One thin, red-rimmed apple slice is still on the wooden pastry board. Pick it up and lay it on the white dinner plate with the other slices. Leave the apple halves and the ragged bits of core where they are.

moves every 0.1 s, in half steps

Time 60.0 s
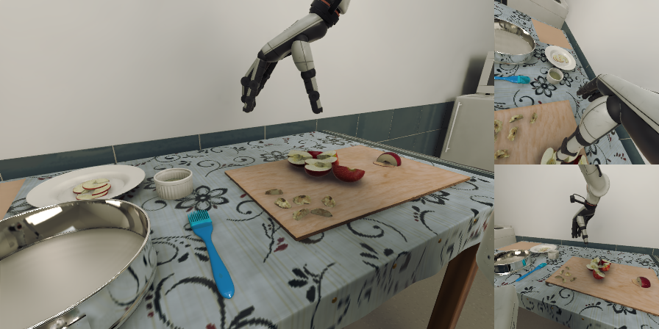C521 R520518398500600500404500529136t521485675i530648677m506649678r482650673l460647646e571405304

R500498498
Ri499500500m500497500
Ri497500500m500473498r500485502l500497502
Ri494500500m501438479r501441491l502469509
Ri493500499m502426446r502418458l509424494
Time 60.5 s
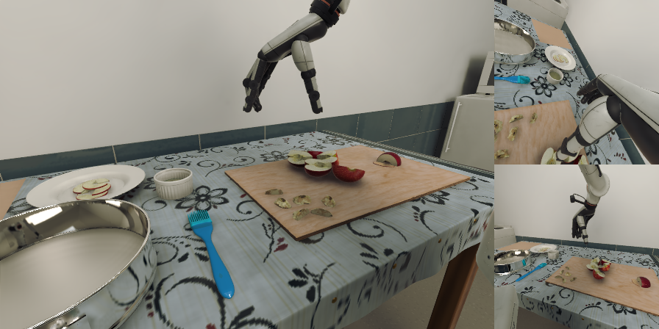C521 R520518398500600500404500529125t521485675i526649677m506613672r482622673l461636651e571405305

Rm503449441r503434425l510416453
Rm502480461r502473443l505453435
Rm501496486r501495474l502490452
Rm500499491r501500496l500501485
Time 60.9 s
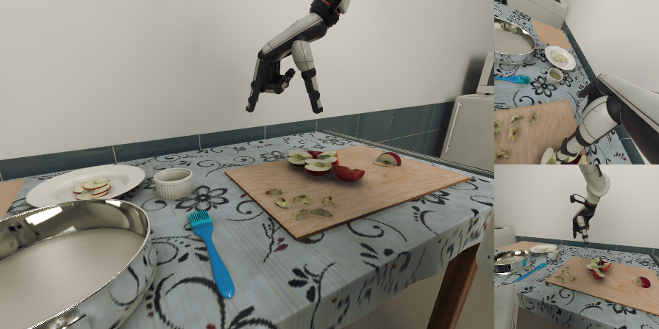C521 R520518398500600500404500529097t521484675i522643678m509562612r485557601l469555591e571405304

Rt500503501i502505499r501500493l501500495
Rt502510501i509507498r500501494
Rt504523504i509508498
Rt504537504i506513495
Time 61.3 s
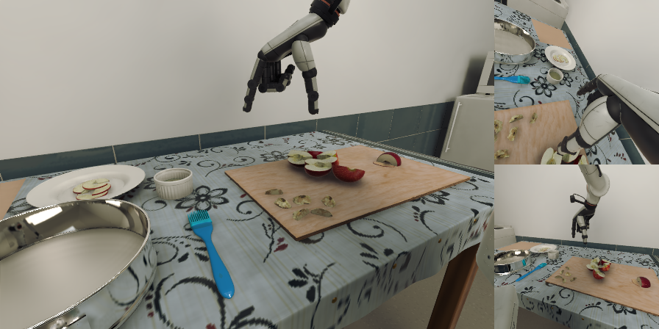C521 R520518398500600500404500529088t524497678i530650676m509561606r486557594l470555586e571405305

Rt504539501i502513494
Rt505541496i501508497
Rt505540491i501507497
Rt505537488i501508496
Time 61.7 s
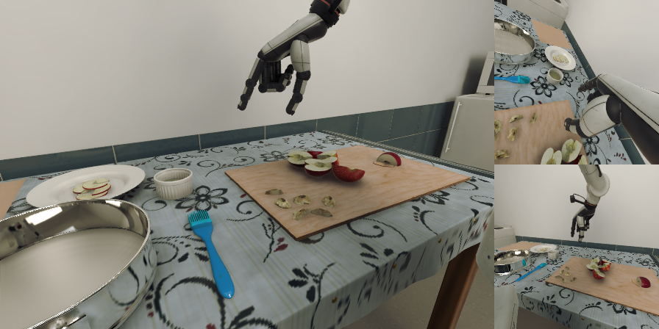C521 R520518398500600500404500529040t530550676i532662671m509561606r486557594l470555586e571405305

Rt504534485
Rt504531483
Rt504525484
hold
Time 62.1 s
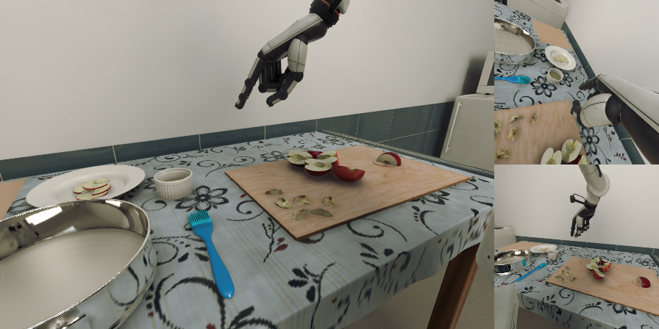C521 R520518398500600500404500529004t535589658i532667669m509561606r486557594l470555586e571405305

Rt501507496
Rt500503497
Rt500502497
hold
R501498496
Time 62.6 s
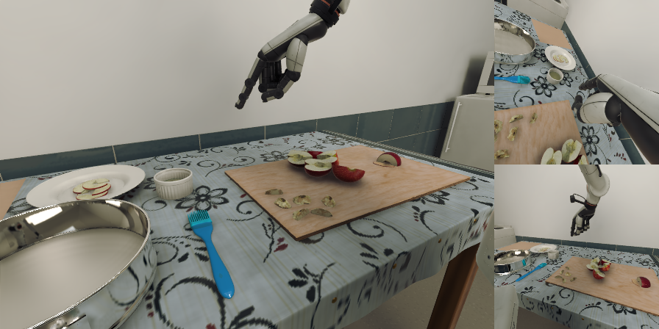C521 R520518398500600500404500529000t537601648i532667669m509561606r486557594l470555586e571405305

Rt500500499
hold
hold
R516502500500514498500
R534508505499528496500
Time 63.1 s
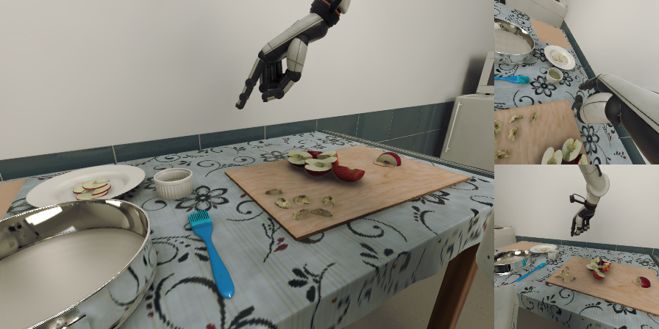C521 R521519398500600500406500533000t537601647i532667669m509561606r486557594l470555586e571404303

R542512506497538493500
R544514507495544491500
R545516507494548487500
R544516507494548487500
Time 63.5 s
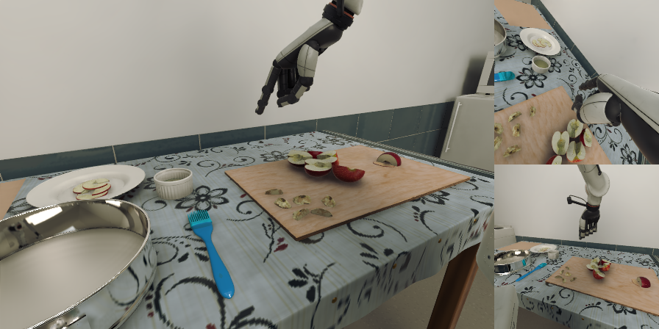C521 R531522400505600494421508561000t537601647i532667669m509561606r486557594l470555586e573403300

R541516508492546487500
R544518507490546486500
R545520507490546488500
R546520505491548491500
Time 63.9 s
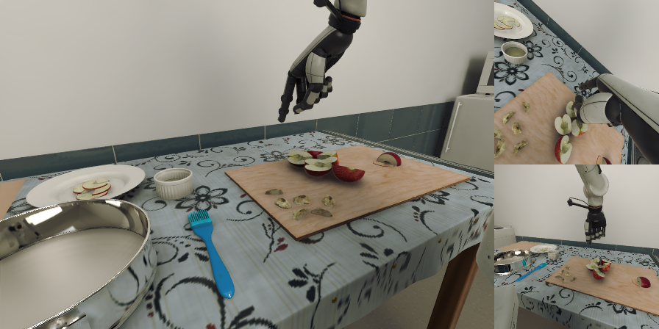C521 R540527401509598483448519583000t537601647i532667669m509561606r486557594l470555586e572403300

R546520505493546493500
R546520503497546495500
R546522501501546496500
R545522499503546496500
